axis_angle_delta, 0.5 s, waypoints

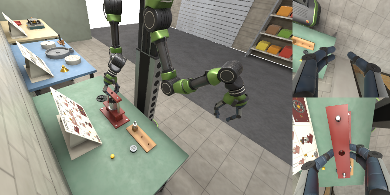R 336 114 235, 0 0 -100, -100 1 0, 32, tips 0 -24 145, 12 25 146, -12 25 146. L 83 743 381, 0 0 -100, -26 97 0, 30, tips 0 24 146, 12 -23 147, -12 -23 147. Base. Camera 693 789 856, -55 -52 -65, -74 67 9

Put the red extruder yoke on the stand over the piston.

right position: 0.0 0.0 -0.4; gripper: 3.2; thumb: 0.0 -0.2 0.0; index: 0.0 0.2 0.0; middle: 0.0 0.2 0.0
left position: 0.0 0.0 0.0; gripper: 3.0; thumb: 0.0 0.0 0.0; index: 0.0 0.0 0.0; middle: 0.0 0.0 0.0
base: 0.0 0.0 0.0
